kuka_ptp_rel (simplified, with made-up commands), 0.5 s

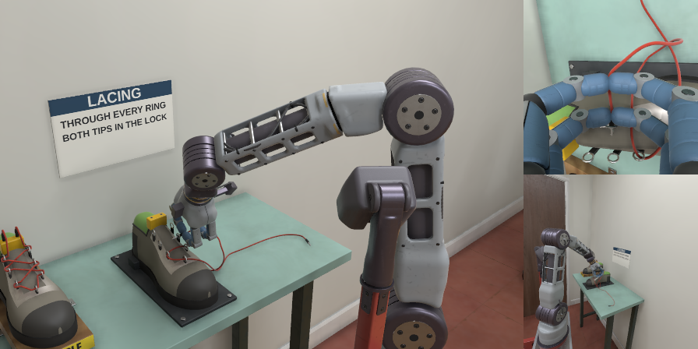R joints -49 1 115 -34 53 -116, 709 277 110, 50 -12 -86, -87 -10 -49, 0, tips 18 -7 131, 18 5 131, -18 7 131, -18 -7 131. Torso joints 174. Base. Camera -189 696 697, 76 -51 -41, -55 -84 2

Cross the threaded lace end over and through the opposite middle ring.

PTP_REL {A1 9.02, A2 -4.33, A3 6.39, A4 21.47, A5 -18.61, A6 -24.13}
SET_thumb({thumb_x 0.0, thumb_y 4.1, thumb_z -3.1})
SET_index({index_x 0.0, index_y -5.2, index_z -5.1})
SET_middle({middle_x 0.0, middle_y -5.5, middle_z -5.1})
SET_ring({ring_x 0.0, ring_y 5.9, ring_z -5.0})
